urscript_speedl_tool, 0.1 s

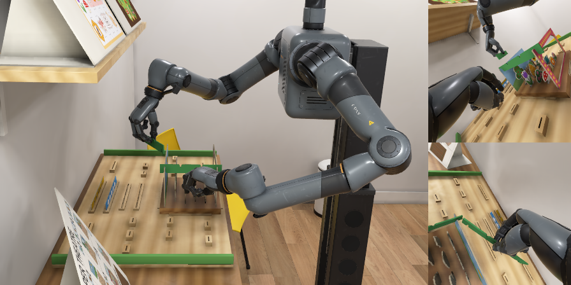R -194 494 1506, 21 97 11, -83 24 -50, 0, tips 16 34 125, 24 47 120, 6 48 119, -12 33 67. L -33 582 1279, -40 85 35, 64 53 -56, 5, tips 19 -52 119, 26 -73 125, 6 -73 125, -12 -33 68. Base. Camera 704, 1 31 95, 100 -3 0

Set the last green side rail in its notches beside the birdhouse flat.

speedl(in_tool([0.036, -0.084, -0.036, -0.05, -0.16, -0.63]), a=5) # right
rq_move(255) # right
set_thumb([0.000, 0.000, 0.000]) # right
set_index([0.000, 0.000, 0.000]) # right
set_middle([0.000, 0.000, 0.000]) # right
set_ring([0.000, 0.000, 0.000]) # right
speedl(in_tool([0.000, 0.000, 0.000, 0.00, 0.00, 0.00]), a=5) # left
rq_move(243) # left
set_thumb([0.000, 0.000, 0.000]) # left
set_index([0.000, 0.000, 0.000]) # left
set_middle([0.000, 0.000, 0.000]) # left
set_ring([0.000, 0.000, 0.000]) # left
set_base([0.000, 0.000, 0.00])
